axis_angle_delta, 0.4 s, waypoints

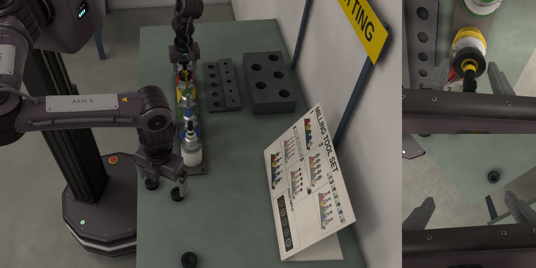R 453 -359 311, -1 0 -100, 98 -20 -1, 110. L 341 225 163, -1 0 -100, -89 -45 0, 59. Base. Camera 692 -855 1174, -16 61 -78, 97 25 -1

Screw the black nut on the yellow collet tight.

right position: 0.0 0.0 0.0; rotation: 0.92 0.40 -0.06 0.1
left position: 0.0 0.0 0.0; rotation: 0.00 -0.01 1.00 48.7
base: 0.0 0.0 0.0
